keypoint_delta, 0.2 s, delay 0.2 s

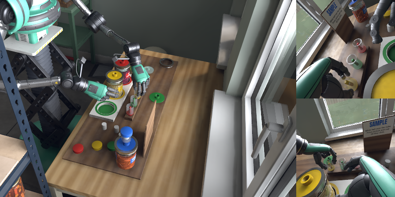R -129 845 1018, 38 66 65, 87 -1 -50, 67, tips 15 6 124, 23 87 125, 7 88 125, -10 40 66, -21 39 59. L 8 892 1081, 0 100 0, -51 1 86, 31, tips 15 -23 125, 24 -68 126, 6 -69 126, -10 -40 66, -21 -39 60. Base. Camera 963, 5 65 75, 100 -7 0

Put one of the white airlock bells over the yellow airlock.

R540482451503548431446547464t500517500i500485500m500484500r500500500l500500500 L500497500509501485492501515t503470489i498514495m500513494r500500495l500499496 B500500500
